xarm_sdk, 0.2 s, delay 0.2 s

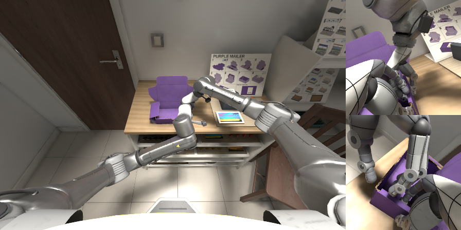R 673 -102 853, 1 -14 -99, -1 99 -14, 3, tips 17 41 132, 25 60 132, 6 61 132, -11 61 131. L 601 -97 903, 35 -24 -91, -94 -10 -33, 27, tips 15 -29 134, 24 -72 135, 7 -72 135, -11 -73 131. Base. Head 0 50. Camera 128 -1 1471, 64 0 -77, 0 -100 0
right.set_servo_cartesian([673.0, -102.0, 853.2, -172.0, 0.4, -179.2])
right.set_gripper_position(27)
right.move_thumb(17.2, 41.0, 131.8)
right.move_index(25.3, 59.9, 132.2)
right.move_middle(6.1, 61.2, 131.6)
right.move_ring(-10.9, 61.5, 130.7)
left.set_servo_cartesian([601.2, -96.6, 903.4, -159.8, -15.0, -89.2])
left.set_gripper_position(221)
left.move_thumb(15.0, -29.1, 134.0)
left.move_index(24.4, -72.1, 135.2)
left.move_middle(6.5, -72.3, 135.0)
left.move_ring(-11.4, -73.0, 131.4)
base.move(0.0, 0.0, 0.0)
head.move(0.1, 49.9)

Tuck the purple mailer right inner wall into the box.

right.set_servo_cartesian([673.7, -104.6, 842.1, -171.9, 0.0, -179.3])
right.set_gripper_position(0)
right.move_thumb(21.1, 76.7, 112.9)
right.move_index(22.1, 44.2, 125.3)
right.move_middle(5.8, 56.4, 130.0)
right.move_ring(-10.9, 58.4, 129.7)
left.set_servo_cartesian([604.0, -95.3, 901.1, -159.9, -15.0, -89.2])
left.set_gripper_position(222)
left.move_thumb(15.4, -29.4, 133.7)
left.move_index(24.4, -72.2, 135.2)
left.move_middle(6.5, -72.5, 135.1)
head.move(0.3, 49.8)
